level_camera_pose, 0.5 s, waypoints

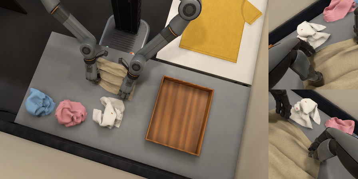R -213 1147 305, 17 99 -5, -20 -2 -98, 0, tips 16 39 124, 24 52 125, 6 51 124, -13 47 121. L -66 1138 242, -17 99 3, 32 2 95, 65, tips 17 -6 124, 27 -88 125, 6 -87 124, -16 -87 121. Base. Camera 1165, 0 98 20, 100 0 0
R447787326517599495480498402000t500500500i500500500m500500500r500500500 L484785311483599503532502595065t500500500i500500500m500500500r500500500 B500500500

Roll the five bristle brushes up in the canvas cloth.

R447787326517598495480499402000t504530486i499483492m500492496 L484785311483599504532502595044t500489500i499508500m500506500r500506500
